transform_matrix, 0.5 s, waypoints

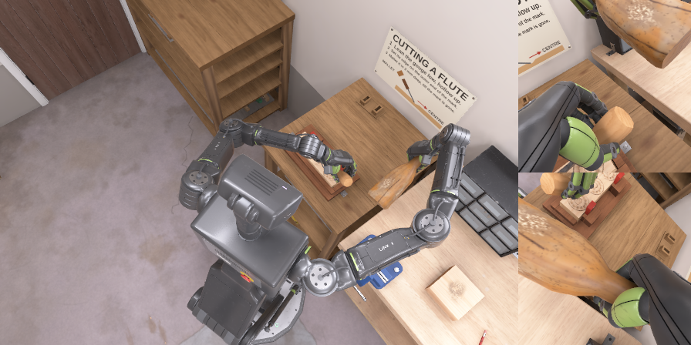R 579 -303 1094, -12 -39 -91, 21 89 -41, 0, tips 13 49 120, 21 50 124, 3 47 122, -12 47 122, -28 49 109. L 446 -105 1013, -13 -34 -93, -83 55 -9, 32, tips 14 -22 124, 20 -70 126, 4 -68 126, -12 -65 122, -27 -65 109. Base. Camera -173 -203 2278, 33 26 -91, 59 -81 -2
right matrix: -0.970 0.212 -0.121 0.579 0.243 0.889 -0.388 -0.303 0.026 -0.405 -0.914 1.094; gripper: 0.000; thumb: 0.013 0.049 0.120; index: 0.021 0.050 0.124; middle: 0.003 0.047 0.122; ring: -0.012 0.047 0.122; little: -0.028 0.049 0.109
left matrix: -0.545 -0.828 -0.128 0.446 -0.761 0.553 -0.340 -0.105 0.352 -0.088 -0.932 1.013; gripper: 0.032; thumb: 0.014 -0.022 0.124; index: 0.020 -0.070 0.126; middle: 0.004 -0.068 0.126; ring: -0.012 -0.065 0.122; little: -0.027 -0.065 0.109
base: 0.000 0.000 0.000

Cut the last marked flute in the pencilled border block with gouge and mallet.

right matrix: -0.968 0.205 -0.147 0.578 0.247 0.891 -0.381 -0.302 0.053 -0.405 -0.913 1.096; thumb: 0.026 0.083 0.096; index: 0.018 0.017 0.102; middle: 0.006 0.038 0.117; ring: -0.013 0.047 0.122
left matrix: -0.385 -0.916 -0.112 0.468 -0.831 0.396 -0.389 -0.100 0.401 -0.057 -0.914 0.995; gripper: 0.017; thumb: 0.015 -0.059 0.110; index: 0.020 -0.047 0.119; middle: 0.005 -0.057 0.122; ring: -0.012 -0.059 0.120
